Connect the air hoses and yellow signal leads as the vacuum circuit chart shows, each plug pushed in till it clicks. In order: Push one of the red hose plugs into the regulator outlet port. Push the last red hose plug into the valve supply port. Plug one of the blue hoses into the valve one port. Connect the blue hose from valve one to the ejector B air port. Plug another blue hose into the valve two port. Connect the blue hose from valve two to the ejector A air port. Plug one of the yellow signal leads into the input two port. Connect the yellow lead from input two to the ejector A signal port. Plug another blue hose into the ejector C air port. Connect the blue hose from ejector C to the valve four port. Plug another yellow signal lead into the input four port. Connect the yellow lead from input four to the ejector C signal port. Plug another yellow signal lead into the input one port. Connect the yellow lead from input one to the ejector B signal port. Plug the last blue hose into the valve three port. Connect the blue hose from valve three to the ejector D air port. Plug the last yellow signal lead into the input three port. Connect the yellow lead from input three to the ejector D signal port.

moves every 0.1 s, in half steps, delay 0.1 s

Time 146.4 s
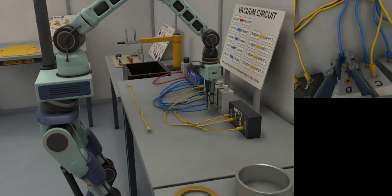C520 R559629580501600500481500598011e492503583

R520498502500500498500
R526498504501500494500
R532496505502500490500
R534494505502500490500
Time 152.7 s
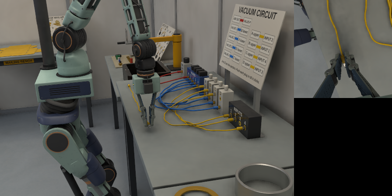C520 R494625547501600500598499519011e463477576

R564414469500494502500
R585436465500484502500
R593466469500460502500
R590486475500440500500
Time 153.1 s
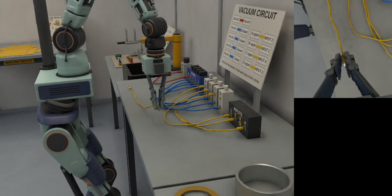C520 R509608540501600500596500528011e462476578

R587498478500432498500
R586504480498428498500
R587512484498428498500
R587518484500428498500
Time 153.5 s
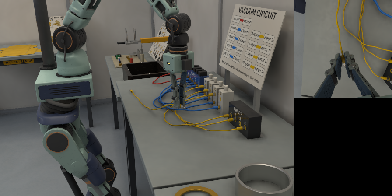C520 R528608536500600499569500572011e472484572

R587526486500430498500
R583530487500430498500
R580534489498430498500
R580540491498432498500
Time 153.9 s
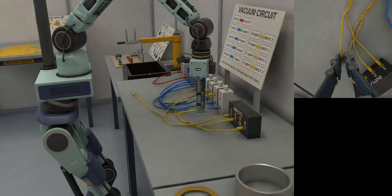C520 R547614533500600500522500598011e483497565

R581550495500440498500
R579556497500454498500
R562546499498476498500
R542530503498492498500
